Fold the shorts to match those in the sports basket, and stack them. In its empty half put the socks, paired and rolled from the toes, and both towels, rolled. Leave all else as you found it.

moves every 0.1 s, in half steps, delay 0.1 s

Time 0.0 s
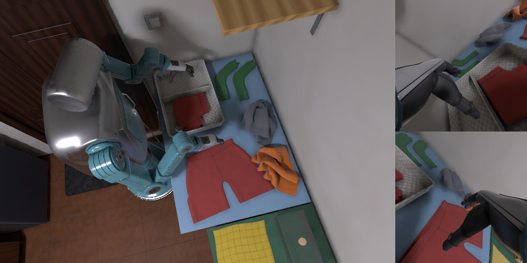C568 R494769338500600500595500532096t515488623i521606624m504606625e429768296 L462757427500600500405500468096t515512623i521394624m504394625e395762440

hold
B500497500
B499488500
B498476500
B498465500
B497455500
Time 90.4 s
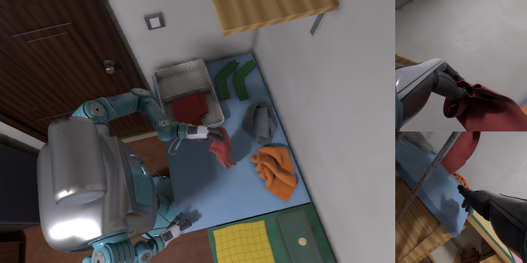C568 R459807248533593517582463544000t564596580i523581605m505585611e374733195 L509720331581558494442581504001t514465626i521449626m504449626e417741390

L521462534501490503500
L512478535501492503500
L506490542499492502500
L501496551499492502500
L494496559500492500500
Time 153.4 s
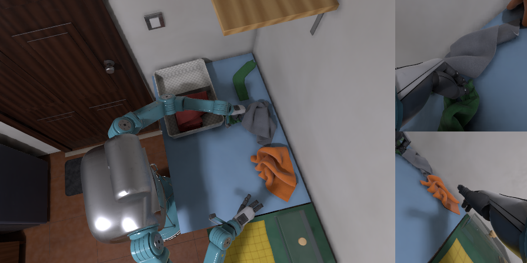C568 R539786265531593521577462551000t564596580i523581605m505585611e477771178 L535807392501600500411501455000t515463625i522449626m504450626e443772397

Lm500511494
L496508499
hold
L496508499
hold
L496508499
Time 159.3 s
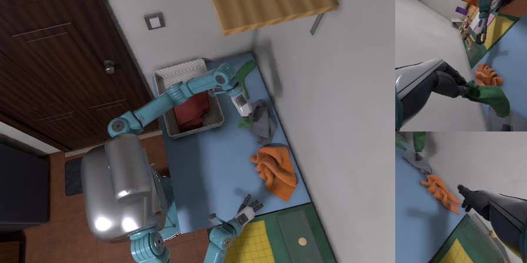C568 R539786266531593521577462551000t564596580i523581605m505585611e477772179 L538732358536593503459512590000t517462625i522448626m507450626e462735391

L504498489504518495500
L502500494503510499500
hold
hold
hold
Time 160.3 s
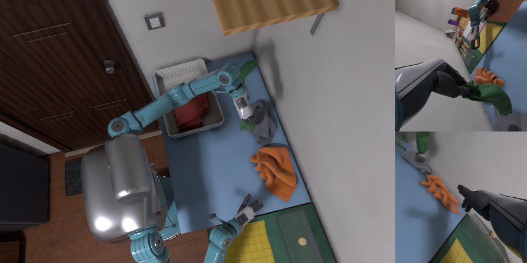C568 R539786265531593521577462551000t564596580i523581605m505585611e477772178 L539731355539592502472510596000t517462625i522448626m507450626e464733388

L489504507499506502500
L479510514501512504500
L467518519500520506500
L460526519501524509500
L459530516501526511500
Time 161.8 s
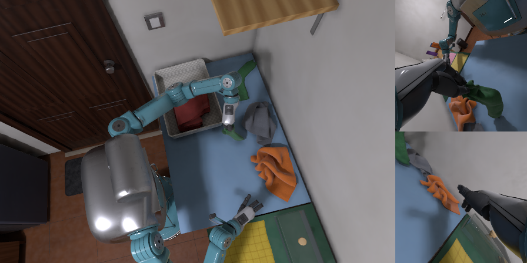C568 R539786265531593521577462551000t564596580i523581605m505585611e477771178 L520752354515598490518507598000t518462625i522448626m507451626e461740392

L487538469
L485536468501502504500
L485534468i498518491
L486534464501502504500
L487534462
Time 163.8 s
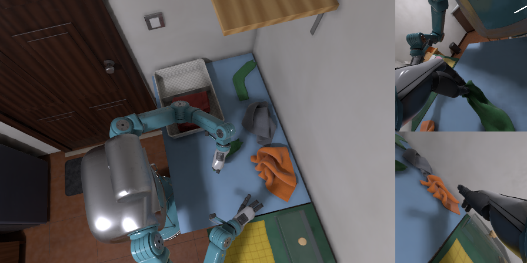C568 R539786265531593521577462551000t564596580i523581605m505585611e477771178 L505788314501600494521505598000t517462625i519447626m507451626e461765381

L488532460501498503500
L488530460501498503500
L489530461502498501500
L488530458504496501500
L490530459504492501500
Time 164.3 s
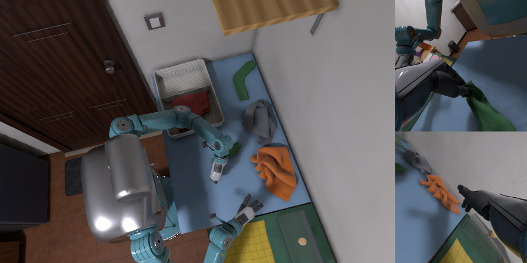C568 R539786265531593521577462551000t564596580i523581605m505585611e477771179 L502796304500600496520504598000t517462625i519447626m507451626e461770375

L490530459504490499500
L491528462503490499500
L494522467503492499500
L495516475
L498510487500498500500
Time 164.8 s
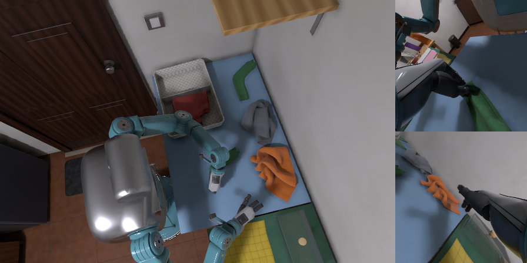C568 R539786265531593521577462551000t564596580i523581605m505585611e477771179 L500803295500600499512501599000t517462625i519447626m507451626e462772371

L499504496500498500500
hold
hold
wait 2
L500504500
L501510498
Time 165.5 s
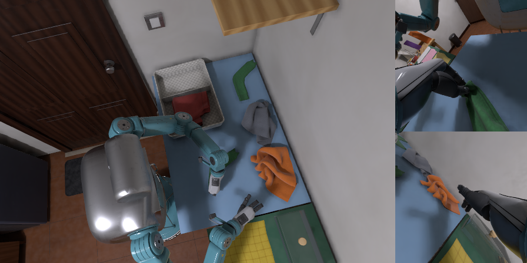C568 R539786265531593521577462551000t564596580i523581605m505585611e477771178 L499804293500600500511500599000t517462625i519447626m507451626e461773370

L501512498
L501510498502500501500
L501506498
hold
L500502500
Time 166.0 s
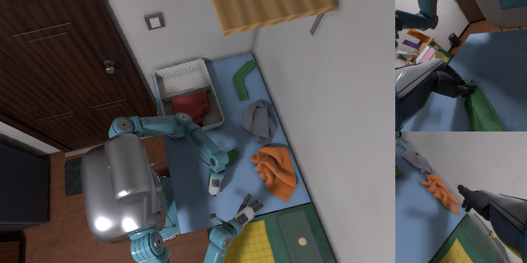C568 R539786265531593521577462551000t564596580i523581605m505585611e477771178 L499806293500600500511500599000t517462625i519447626m507451626e461774369

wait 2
L499500497t501473488i501518492m498510494
L499500496t500488494i501505497m498498498
L500500494t499511499i501485500m498479502
L500500494t499522499i503479500m500474500
L498500493t499525500i502480500m500476500
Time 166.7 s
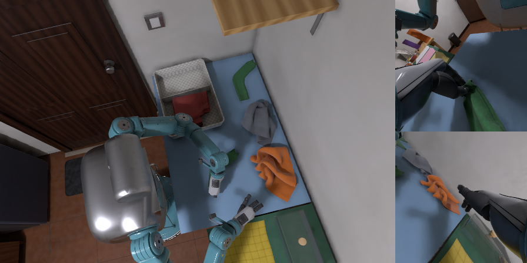C568 R539786265531593521577462551000t564596580i523581605m505585611e477771178 L499807292500600500511500599001t516462624i519445625m504446626e462774369

L498500493t499516500i502486500
Lt500505500m500495499
L499500496i500498500
L500500494t500499500
L498500493
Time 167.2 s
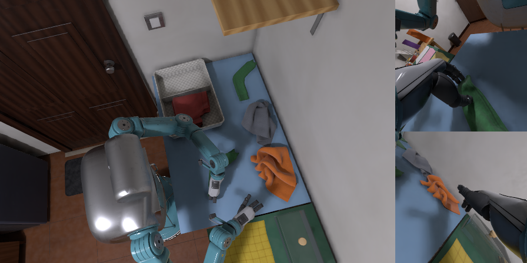C568 R539786266531593521577462551000t564596580i523581605m505585611e477771178 L499807290500600500511500599046t515484624i521423626m504423625e462774368

L498500493
L500500494
L500500494
L500500494
L500500494
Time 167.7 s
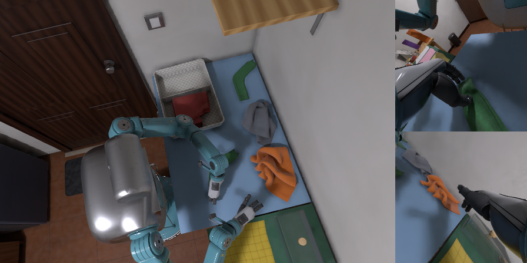C568 R539786265531593521577462551000t564596580i523581605m505585611e477771178 L499807289500600500511500599045t515483624i521423625m504423625e462774366

L499500496
hold
Lm500501500
hold
hold
L499478502
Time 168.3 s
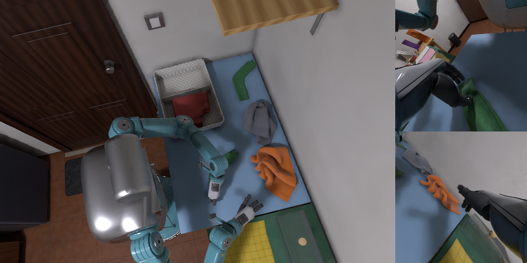C568 R539786265531593521577462551000t564596580i523581605m505585611e477771178 L499807288500600500511500599045t515483624i521423625m504423625e462774366

L501456504498496499500
L503440516499486497500
L506438527499476497500
L511438545497470497500
L515442559495466496500
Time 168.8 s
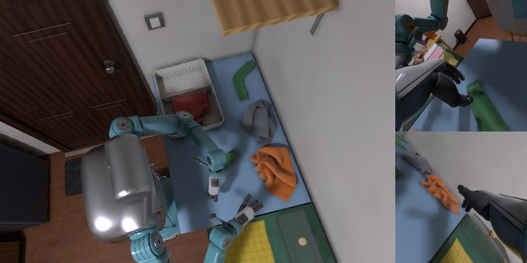C568 R539786265531593521577462551000t564596580i523581605m505585611e477771178 L500792293502600499496501600045t515483624i521423625m504423625e463769372

L520448574497464497500
L524452583497464497500
L526460590497464497500
L527468593497464497500
L528474591497466497500
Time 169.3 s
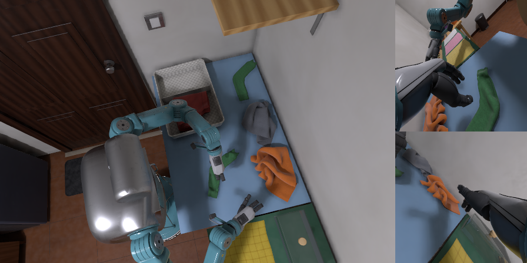C568 R539786265531593521577462551000t564596580i523581605m505585611e477771178 L505781313506600497467505594045t515483624i521423625m504423625e457766385

L527480586497466497500
L527486586498464499500
L527488586498464499500e466484541
L527490586497466501500
L528490589497466501500
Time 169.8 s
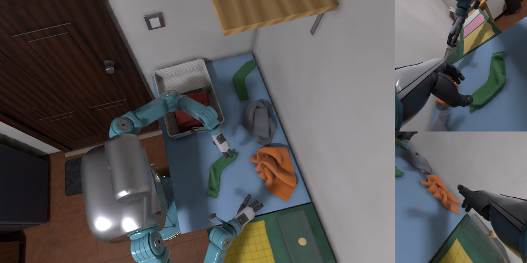C568 R539786265531593521577462551000t564596580i523581605m505585611e477771178 L513776338509600496436508577045t515483624i521423625m504423625e446763400

L529492591499466502500
L529492591500464500500
L529492591500464500500
L529494593498466499500
L531494592498466499500
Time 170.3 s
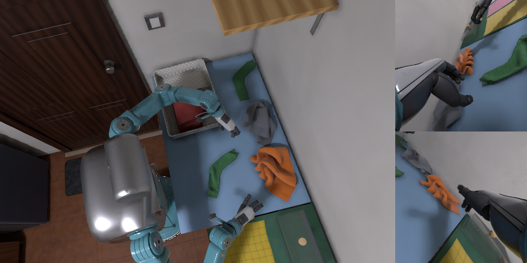C568 R539786265531593521577462551000t564596580i523581605m505585611e477771179 L520774360509600497417509555045t515483624i521423625m504423625e441761405

L531496592497464501500
L532496590499464502500
L530498589500466500500
L531500588500468500500
L531504588500468500500
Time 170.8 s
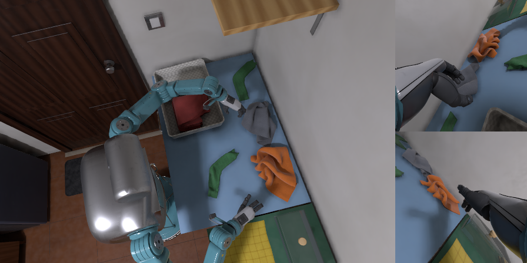C568 R539786265531593521577462551000t564596580i523581605m505585611e477771179 L528773384509600498404509527045t515483624i521423625m504423625e438758408

L533510588500468500500
L535518589501470498500
L535528589501472498500
L535536589503472499500
L534544582502472501500
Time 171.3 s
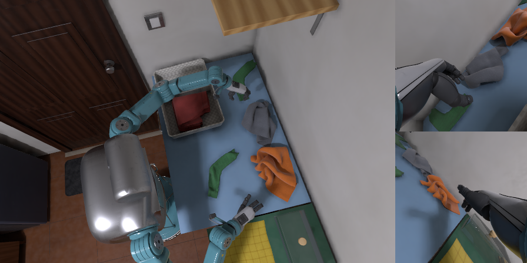C568 R539786265531593521577462551000t564596580i523581605m505585611e477771179 L537779411509600500400509497045t515483624i521423625m504423625e441756407

L533550574502472501500
L529556562502474501500
L526560548502480501500
L521558532500486500500
L515550519502492501500
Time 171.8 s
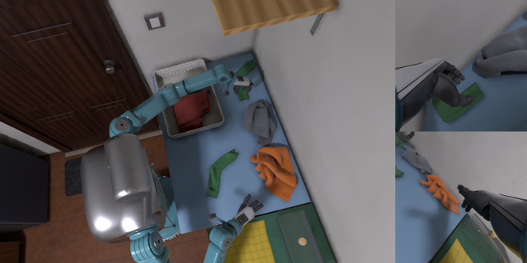C568 R539786266531593521577462551000t564596580i523581605m505585611e477771179 L543792425507600501403507478045t515483624i521423625m504423625e447756402

L508530509
hold
L500500500500500500500
L500500500
hold
hold
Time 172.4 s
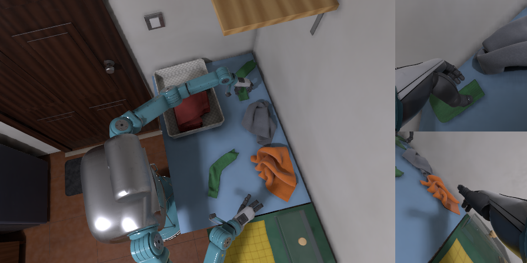C568 R539786265531593521577462551000t564596580i523581605m505585611e477771179 L545797427507600502403507475045t515483624i521423625m504423625e450757400

hold
L502506501
L502512501499500502500
L502520501499500504500
L504526501499500504500
L503530503499500504500
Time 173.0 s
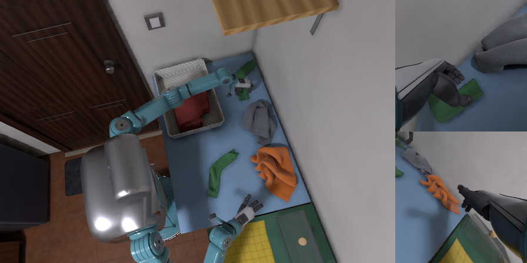C568 R539786265531593521577462551000t564596580i523581605m505585611e477771179 L545801427505600501403505476045t515483624i521423625m504423625e452756398

L503528503499498504500
L501522503499498504500
L500516500
L500508500
hold
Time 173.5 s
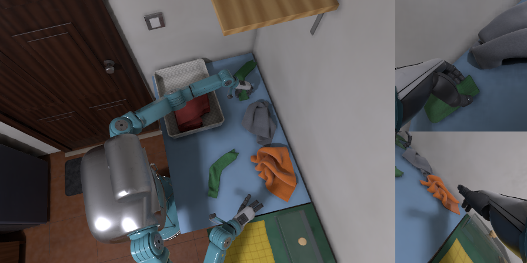C568 R539786265531593521577462551000t564596580i523581605m505585611e477771179 L545806428502600500403502475045t515483624i521423625m504423625e455756395

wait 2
L500502500
L500504500
L500506500
L500506500
L500506500
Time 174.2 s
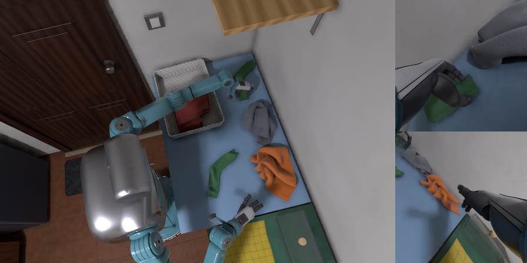C568 R539786265531593521577462551000t564596580i523581605m505585611e477771179 L545807428502600500403502475045t515483624i521423625m504423625e455756395

L500506500
L500508500
Lm500499500
L500508500
hold
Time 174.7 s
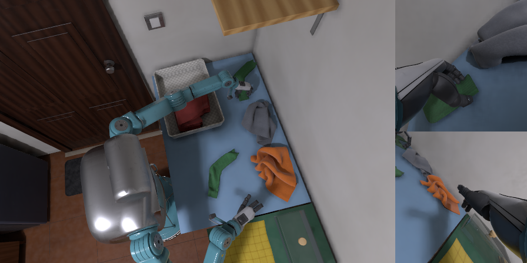C568 R539786265531593521577462551000t564596580i523581605m505585611e477771179 L545807428503600500403503475045t515483624i521423625m504423625e455756394

Lm500499501
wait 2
Lt500495500i500505500m500505500
hold
Li500505500m500505500
Lt500495500i500505500m500505500
Li500505500m500504500
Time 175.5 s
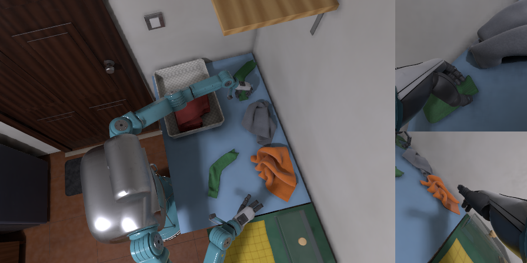C568 R539786265531593521577462551000t564596580i523581605m505585611e477771179 L545807428502600500403502475037t515482624i521429626m504429625e455756394

L500506500t500495500i500505500m500504500
Lt500494500i500506500m500504500
Li500506500m500504500
Lt500494500i500506500m500504501
L499508502t500494500i500506500m500504501
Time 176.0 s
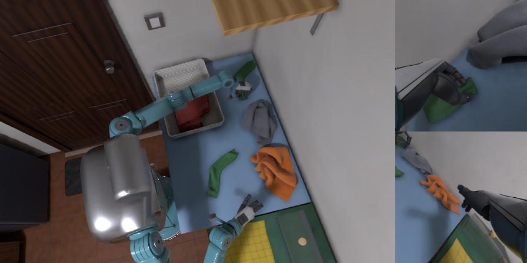C568 R539786265531593521577462551000t564596580i523581605m505585611e477771179 L546807428502600500403502475026t515478625i521438626m504435625e455756394

Lt500493500i500506500m500505500
Lt500493500i500506500m500505500
Lt500493500i500507500m500505500
Lt500492499i500507499m500505500
L500508500t500491499i500507499m500505500
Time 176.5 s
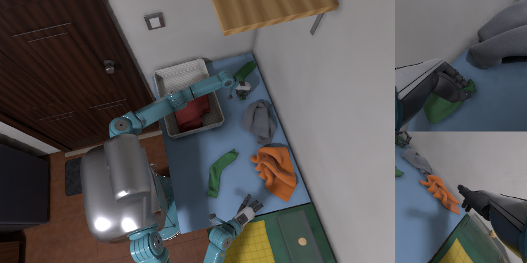C568 R539786265531593521577462551000t564596580i523581605m505585611e477771179 L545807428502600500403502475013t515472625i521445626m504442625e455756394

Lt500492499i500506499m500505500
Lt500493500i500505499m500505500
Lt500493500m500505500
Lt500492499m500505500
Lt501494499i499503499m500501500
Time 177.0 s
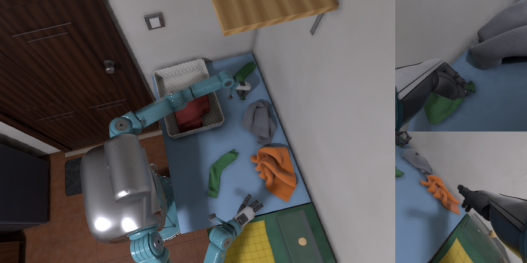C568 R539786265531593521577462551000t564596580i523581605m505585611e477771179 L546807428503600500403503475001t515466626i522450626m504450626e455756394

Lt501484495i498510496m500504498
Lt503474490i498516493m500507496
Lt504468486i497520490m501509495
hold
hold
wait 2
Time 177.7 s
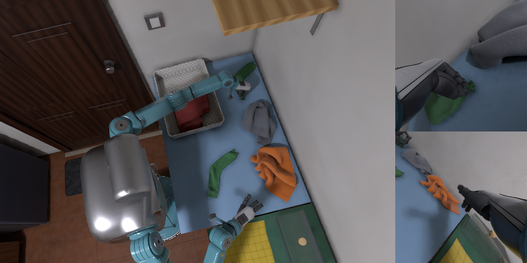C568 R539786265531593521577462551000t564596580i523581605m505585611e477771179 L546807428503600500403503475000t515464625i523451625m505451625e455756394

Lt503470487
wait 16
L500492500
L498480499501500498500
L496458499502500494500
L494444498502500492500
L493438496502502492500
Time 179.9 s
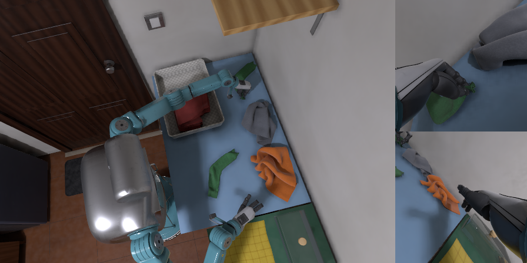C568 R539786265531593521577462551000t564596580i523581605m505585611e477771178 L545803428504600501403504475000t515464625i523451625m505451625e453757397

L494438494502502492500
L492438491501502492500
L491438489501502492500
L488440484501502492500
L487440481502504492500
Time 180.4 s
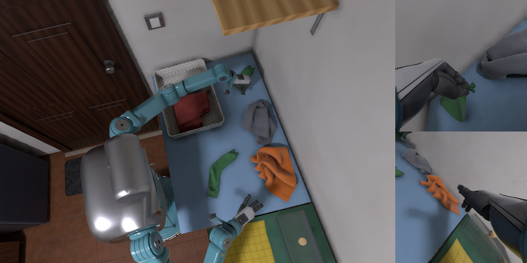C568 R539786265531593521577462551000t564596580i523581605m505585611e477771178 L544786426512599503404512476000t515464625i523451625m505451625e446756403

L486442479502504492500
L487444475501502492500
L488454477500502494500
L491468482
L494484492501500498500
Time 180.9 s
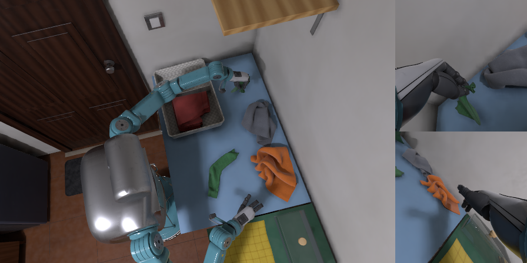C568 R539786265531593521577462551000t564596580i523581605m505585611e477771178 L540771420519598505404520479000t515464625i523451625m505451625e441755407

L499494497
hold
hold
hold
hold
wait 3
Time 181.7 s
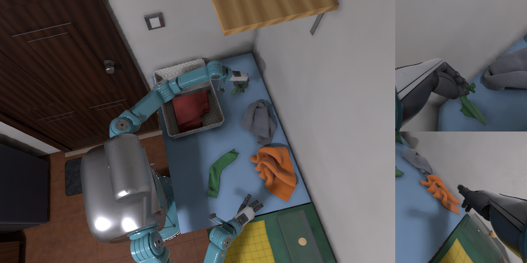C568 R539786265531593521577462551000t564596580i523581605m505585611e477771179 L540769419520598505404520479000t515464625i523451625m505451625e441755407

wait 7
L498484499500502500500
L497468497
L495448496501504498500
L494436494e504468506
L492434491499504497500e504466506
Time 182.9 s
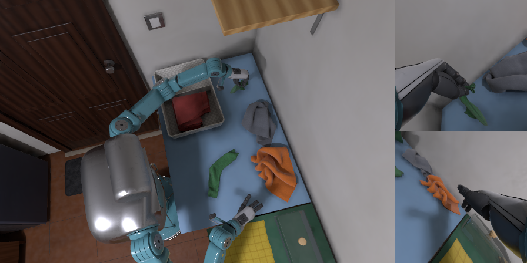C568 R539786266531593521577462551000t564596580i523581605m505585611e477771179 L539760418521598504404521481000t515464625i523451625m505451625e442750408

L492436487499504497500
L492442485501506498500
L490446484501504498500
L491452482501504498500
L490456480501504498500
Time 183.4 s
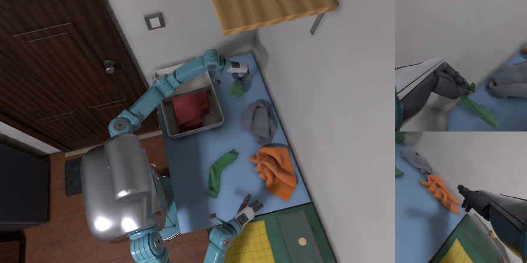C568 R539786265531593521577462551000t564596580i523581605m505585611e477771179 L537745414523597504404523484000t515464625i523451625m505451625e443744408

L489462475501508498500
L490466472498510499500
L490468465500510500500
L489470455500512500500
L490472446500512500500
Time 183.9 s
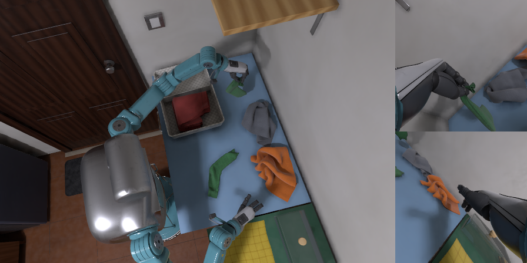C568 R539786265531593521577462551000t564596580i523581605m505585611e477771179 L534736405524597502403524493000t515464625i523451625m505451625e444741408

L489474442500512500500
L490476438500512500500
L491482436500512500500
L491486436498512499500
L488492439497512501500
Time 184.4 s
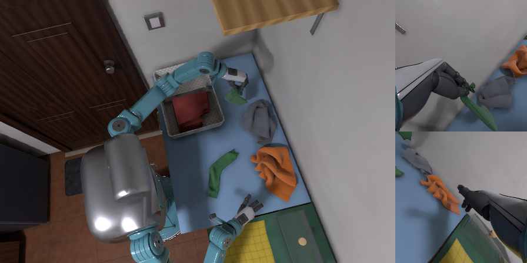C568 R539786265531593521577462551000t564596580i523581605m505585611e477771179 L532730389524597499403524503000t515464625i523451625m505451625e447739406

L487496441499510502500
L488500446501508503500
L488504446501508504500
L488508446501508504500e509498492
L486510445499508504500
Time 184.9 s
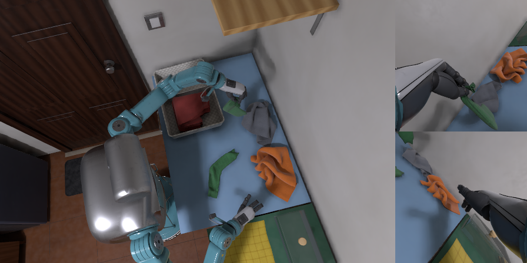C568 R539786265531593521577462551000t564596580i523581605m505585611e477771179 L529731374522598498403522511000t515464625i523451625m505451625e450740403

L486512445499508504500
L486518445501506504500
L486522445501506504500
L486524445499508504500
L485528447499508504500
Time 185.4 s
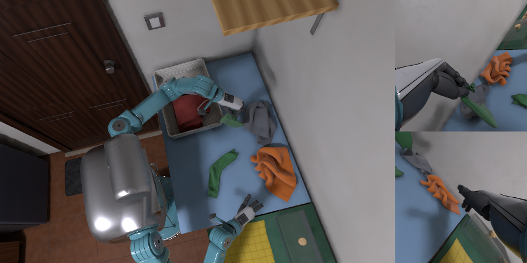C568 R539786265531593521577462551000t564596580i523581605m505585611e477771179 L525735361519598497403519516000t515464625i523451625m505451625e453741401

L489526456501506503500
L491520468501504503500
L495510484
hold
L500500500
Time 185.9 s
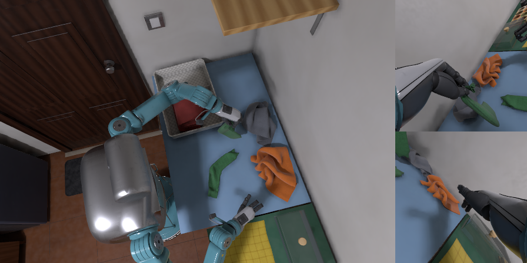C568 R539786265531593521577462551000t564596580i523581605m505585611e477771179 L523740352517599497403517520000t515464625i523451625m505451625e454744399

hold
hold
hold
hold
hold
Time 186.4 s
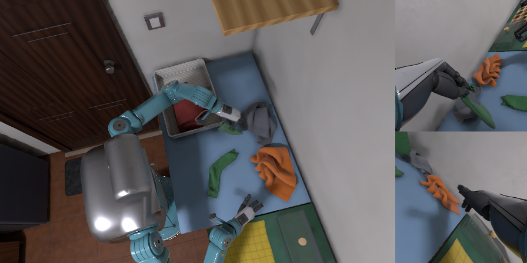C568 R539786265531593521577462551000t564596580i523581605m505585611e477771179 L523740352517599496403517520000t515464625i523451625m505451625e454744399

hold
hold
hold
hold
hold
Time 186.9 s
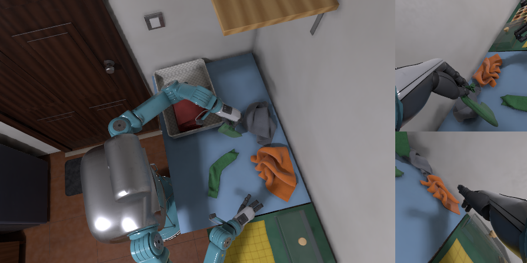C568 R539786265531593521577462551000t564596580i523581605m505585611e477771179 L523740352517599496403517520000t515464625i523451625m505451625e454744399

hold
hold
hold
hold
hold
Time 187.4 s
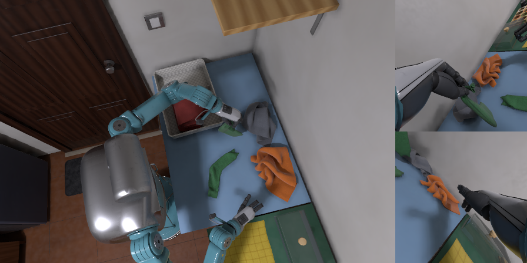C568 R539786265531593521577462551000t564596580i523581605m505585611e477771179 L523740352517599496403517520000t515464625i523451625m505451625e454744399

hold
hold
L499500491
L498500480
L497500470500502500500
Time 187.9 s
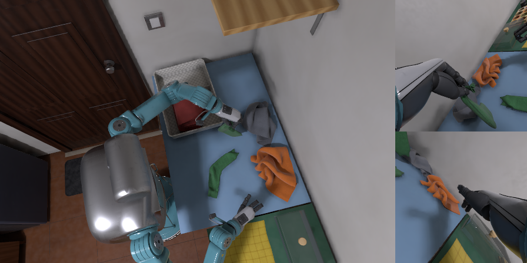C568 R539786266531593521577462551000t564596580i523581605m505585611e477771179 L523740351517599496403517520000t515464625i523451625m505451625e455744398

L495500463
L494500460501502503500
L494500460501502503500
L493500462
L492500466499502502500
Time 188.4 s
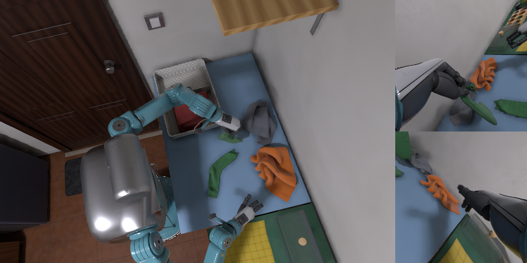C568 R539786265531593521577462551000t564596580i523581605m505585611e477771179 L521740342515599497404516521000t515464625i523451625m505451625e459743394

L491500468
L491502470501502503500
L492504472
L491506474500504500500
L491516476499504502500
